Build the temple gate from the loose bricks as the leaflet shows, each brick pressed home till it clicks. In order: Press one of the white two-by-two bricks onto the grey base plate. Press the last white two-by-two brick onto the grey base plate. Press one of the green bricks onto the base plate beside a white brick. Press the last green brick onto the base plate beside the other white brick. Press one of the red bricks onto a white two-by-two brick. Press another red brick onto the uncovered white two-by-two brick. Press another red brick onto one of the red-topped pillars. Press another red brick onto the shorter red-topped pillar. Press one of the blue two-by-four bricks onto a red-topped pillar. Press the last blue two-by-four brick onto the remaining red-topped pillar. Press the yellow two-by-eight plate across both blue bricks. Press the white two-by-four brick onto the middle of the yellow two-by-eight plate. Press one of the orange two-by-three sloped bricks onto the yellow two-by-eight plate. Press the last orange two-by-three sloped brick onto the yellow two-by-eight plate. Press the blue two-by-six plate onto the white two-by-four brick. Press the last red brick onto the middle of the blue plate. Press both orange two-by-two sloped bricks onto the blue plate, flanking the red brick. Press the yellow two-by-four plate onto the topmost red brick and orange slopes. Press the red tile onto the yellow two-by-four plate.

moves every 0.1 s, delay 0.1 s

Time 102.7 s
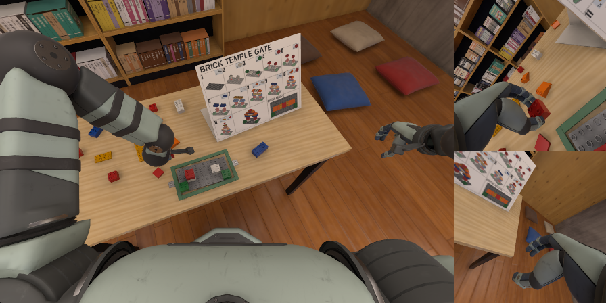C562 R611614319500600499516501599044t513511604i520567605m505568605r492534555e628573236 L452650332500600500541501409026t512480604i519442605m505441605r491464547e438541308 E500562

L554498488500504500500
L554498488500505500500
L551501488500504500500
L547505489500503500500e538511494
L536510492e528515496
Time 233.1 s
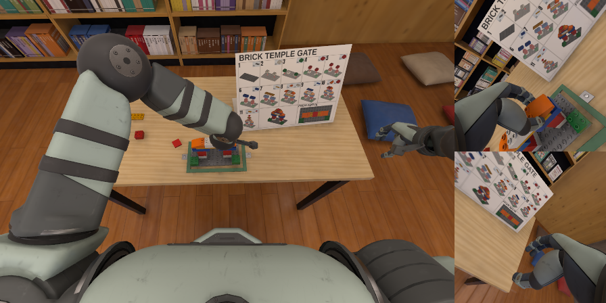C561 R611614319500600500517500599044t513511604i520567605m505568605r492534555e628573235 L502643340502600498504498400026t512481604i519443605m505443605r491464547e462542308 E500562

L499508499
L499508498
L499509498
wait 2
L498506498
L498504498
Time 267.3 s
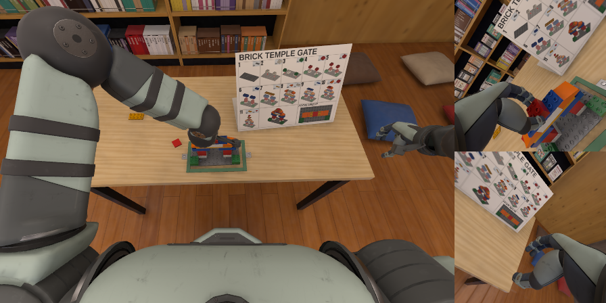C561 R611614319500600500517500599044t513511604i520567605m505568605r492534555e628573235 L490635340499600502501502400026t513480604i519442605m505442605r491463547e452533306 E500562

hold
L499501498t500500499i500499500m500499500
L499498498t500501500
L495491499t500505500i499495500m500496500e491494498
L489484501t500509500i500491500m500491500r500501504
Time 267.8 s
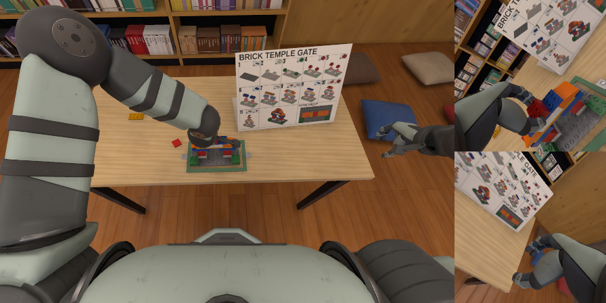C562 R611614319500600500517500599044t513511604i520567605m505568605r492534555e628573235 L490635339499600501500501400031t513483604i520439605m505440605r491463547e452532306 E500562

L473488505500503501500t500506500i500492500
L457497508500506502500i501497500m500496500r500501504
L449505510500510503500t499500500r500501504
L448510510500514505500r500501504
L448512510501516506500
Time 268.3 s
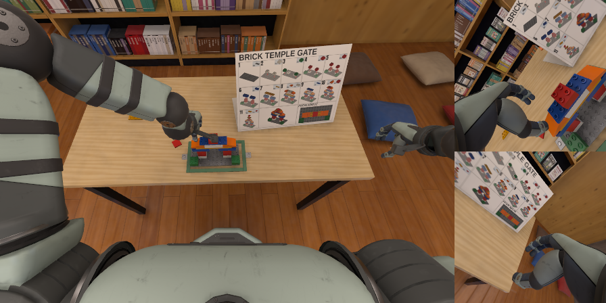C562 R611614319499600500517500599044t513511604i520567605m505568605r492534555e628573235 L474631343496600502492501400045t513490604i520432605m505432605r492465552e434529303 E500562

L449512510501517506500r500501502e446512483
L448512509502517506500
L448512509502517506500
L448512510502517506500
L448512510502517506500
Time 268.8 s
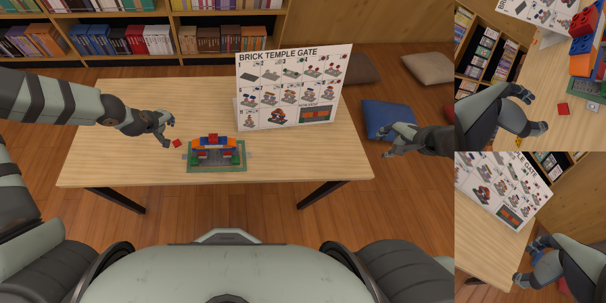C562 R611614319500600500517500599044t513511604i520567605m505568605r492534555e628573235 L446637349486599507462501407045t512489604i520432605m505432605r492466555e408535294 E500562

L448512509503516505500
L448512509504516505500
L448512509504517505500e482517489
L448512510504517505500e485518491
L448512509504516505500e488520494
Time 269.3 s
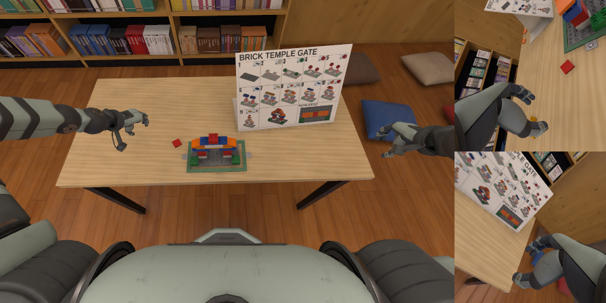C562 R611614319500600500517500599044t513511604i520567605m505568605r492534555e628573235 L418643355480596518436501423045t512489604i520432605m505432605r492466555e395543286 E500562

L448512509504516505500
L448512510505516504500
L449512510505516503500
L452511510505514503500
L456509509504511503500
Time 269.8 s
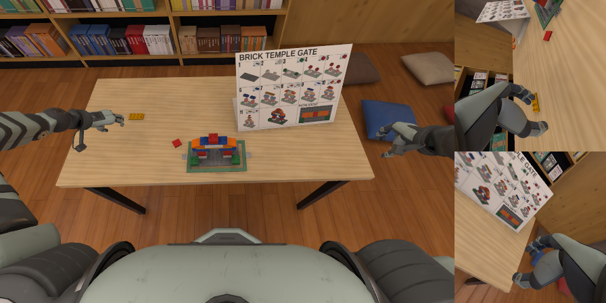C562 R611614319500600500517500599044t513511604i520567605m505568605r492534555e628573235 L390649361480593531416500446045t512489604i520432605m505432605r492466555e391557285 E500562

L463507507503508502500e501545499
L471505505502504501500
L481504502
hold
hold
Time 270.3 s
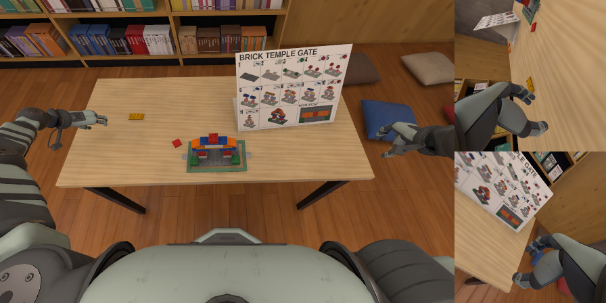C562 R611614319500600500517500599044t513511604i520567605m505568605r492534555e628573235 L373652365482591538410500457045t512489604i520432605m505432605r492466555e393579285 E500562

hold
hold
B501500496
B504501487
B508501475
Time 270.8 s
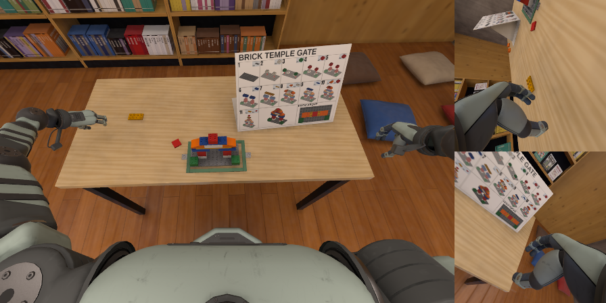C561 R611614319500600500517500599044t513511604i520567605m505568605r492534555e628573236 L372652365482591538410500457045t512489604i520432605m505432605r492466555e393580285 E500562

B511501464
B514501453
B517502444
B519502436
B521502430
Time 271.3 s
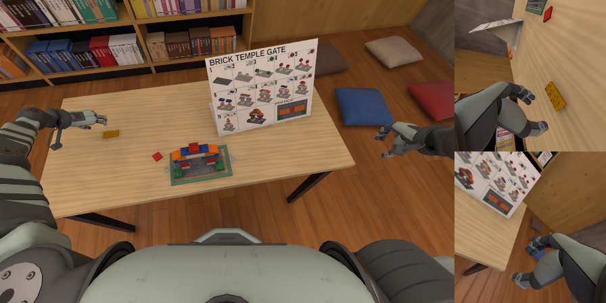C562 R611614319500600500517500599044t513511604i520567605m505568605r492534555e628573237 L372652365482591538410500457045t512489604i520432605m505432605r492466555e391580282 E500562

B523502425
B524502423
B524502422
B523502422
B522502425
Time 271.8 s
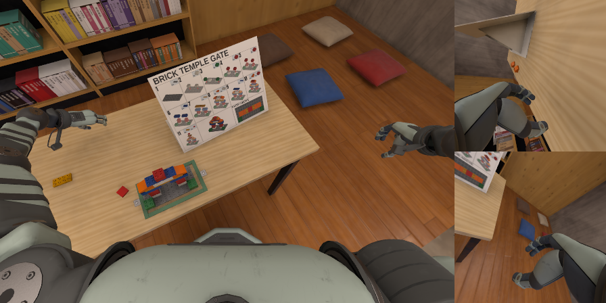C562 R611614319500600500517500599044t513511604i520567605m505568605r492534555e628573235 L373652365482591538410500457045t512489604i520432605m505432605r492466555e393580285 E500562

B521502430
B520502437
B517502445
B514502454
B511501464
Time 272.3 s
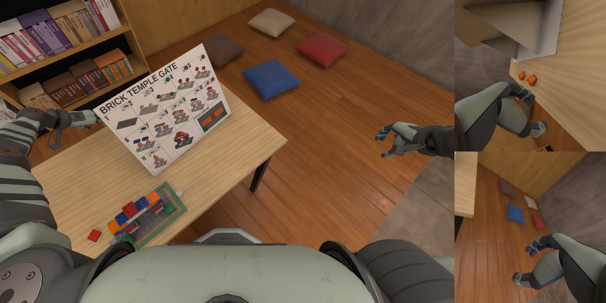C562 R611614319500600500517500599044t513511604i520567605m505568605r492534555e628573236 L372653365482591538410500457045t512489604i520432605m505432605r492466555e392580282 E500562

B507501475
B503500487
hold
hold
hold
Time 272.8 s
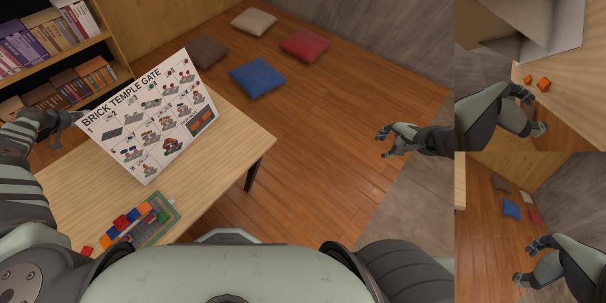C562 R611614319500600500517500599044t513511604i520567605m505568605r492534555e628573235 L372652365482591538410500457045t512489604i520432605m505432605r492466555e393580286 E500562

hold
hold
hold
L509500499
L518499499
L526498498
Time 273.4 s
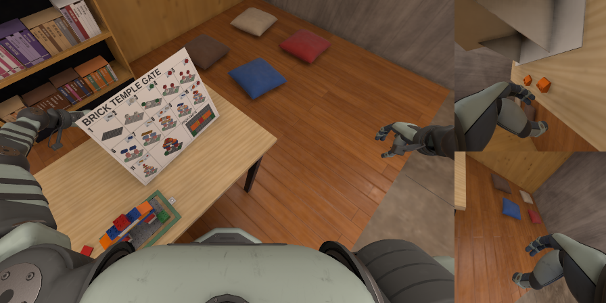C562 R611614319500600500517500599044t513511604i520567605m505568605r492534555e628573235 L374652365482591538410500457045t512489604i520432605m505432605r492466555e392578286 E500562

L530500497501501500500
L525503497
L515506498
L507505499
hold
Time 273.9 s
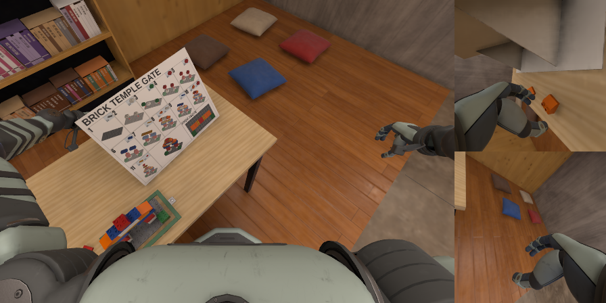C562 R611614319500600500517500599044t513511604i520567605m505568605r492534555e628573235 L386653364482590539409500458045t512489604i520432605m505432605r492466555e392567287 E500562

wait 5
L500501499
hold
hold
hold
L503507503
L506515506
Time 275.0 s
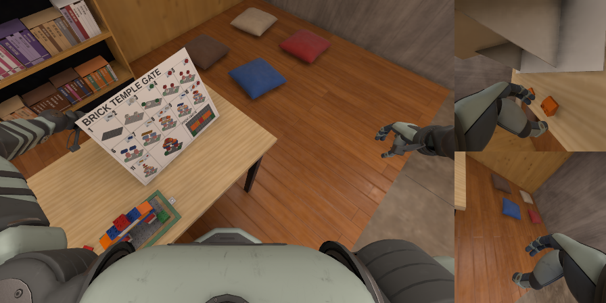C562 R611614319500600500517500599044t513511604i520567605m505568605r492534555e628573235 L387654365482590539409500458045t512489604i520432605m505432605r492466555e392567287 E500562

L506521506
L504521504499500501500
L502518501
L500513500
L500507500
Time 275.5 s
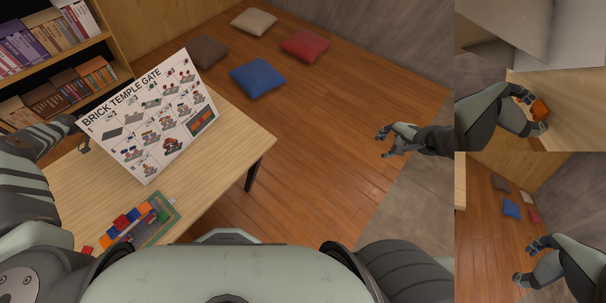C562 R611614319500600500517500599044t513511604i520567605m505568605r492534555e628573235 L389663367482591538409499458045t512489604i520432605m505432605r492466555e396577290 E500562

hold
hold
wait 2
Lt500496500i500504500m500504500
Lt500493500i500507500m500507500
Lt500490500i500510500m500510500
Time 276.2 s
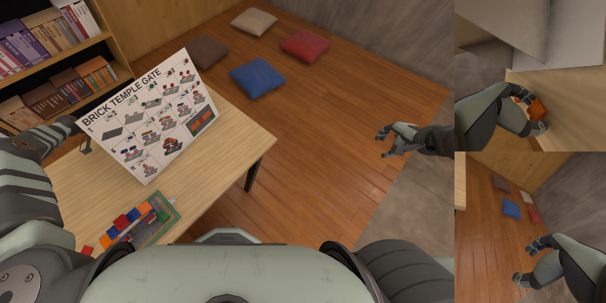C562 R611614319500600500517500599044t513511604i520567605m505568605r492534555e628573235 L389664367482591538409499458041t512488604i520434605m505434605r492466555e397579290 E500562

Lt500489500i500511500m500511500
Lt500491500i500506500m500505500
Lt501497499i499502499m500502499
Lt502486496i499506498m499505497r500500498
Lt503477492i498511496m499510495
